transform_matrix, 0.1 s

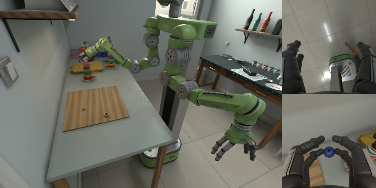R 644 -342 275, 83 -29 -48, -34 -94 -1, 15, tips 18 -17 145, 18 15 145, -18 21 146, -18 -21 146. L 29 660 124, -2 19 -98, 93 -36 -9, 126, tips 18 74 147, 18 -74 147, -18 -74 147, -18 74 147. Base. Camera 556 833 664, -31 -77 -56, -94 35 4
right matrix: 0.454 -0.336 0.825 0.644 -0.167 -0.942 -0.291 -0.342 0.875 -0.005 -0.484 0.275; gripper: 0.015; thumb: 0.018 -0.017 0.145; index: 0.018 0.015 0.145; middle: -0.018 0.021 0.146; ring: -0.018 -0.021 0.146
left matrix: 0.366 0.930 -0.023 0.029 0.916 -0.355 0.186 0.660 0.165 -0.090 -0.982 0.124; gripper: 0.126; thumb: 0.018 0.074 0.147; index: 0.018 -0.074 0.147; middle: -0.018 -0.074 0.147; ring: -0.018 0.074 0.147
base: 0.000 0.000 0.000

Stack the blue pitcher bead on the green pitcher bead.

right matrix: 0.457 -0.338 0.822 0.623 -0.168 -0.941 -0.294 -0.373 0.873 -0.003 -0.487 0.315; middle: -0.018 0.015 0.145; ring: -0.018 -0.016 0.145
left matrix: 0.366 0.930 -0.024 0.029 0.916 -0.355 0.188 0.660 0.166 -0.090 -0.982 0.124
